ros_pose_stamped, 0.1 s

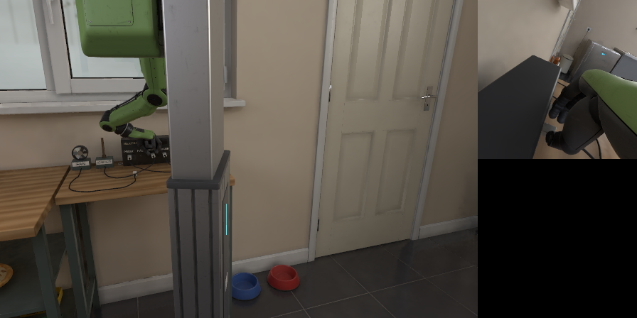R 216 -585 826, -18 -30 -94, -91 -32 28, 18, tips 15 31 124, 24 64 125, 8 64 125, -10 43 56. Base. Camera -244 736 1195, 6 -96 -28, -100 -6 1
pose: {position: {x: 0.2160, y: -0.5852, z: 0.8265}, orientation: {x: 0.812, y: -0.556, z: 0.011, w: 0.177}}
gripper: {position: 0.0183}
thumb: {thumb_x: 0.0148, thumb_y: 0.0307, thumb_z: 0.1236}
index: {index_x: 0.0236, index_y: 0.0636, index_z: 0.1253}
middle: {middle_x: 0.0077, middle_y: 0.0643, middle_z: 0.1246}
ring: {ring_x: -0.0100, ring_y: 0.0426, ring_z: 0.0556}
base: {forward: 0.0000, left: 0.0000, turn_left: 0.000}

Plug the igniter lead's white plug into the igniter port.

pose: {position: {x: 0.2168, y: -0.5565, z: 0.8410}, orientation: {x: 0.814, y: -0.550, z: 0.026, w: 0.184}}
gripper: {position: 0.0269}
thumb: {thumb_x: 0.0145, thumb_y: 0.0253, thumb_z: 0.1242}
index: {index_x: 0.0236, index_y: 0.0675, index_z: 0.1259}
middle: {middle_x: 0.0071, middle_y: 0.0669, middle_z: 0.1249}
ring: {ring_x: -0.0099, ring_y: 0.0399, ring_z: 0.0629}
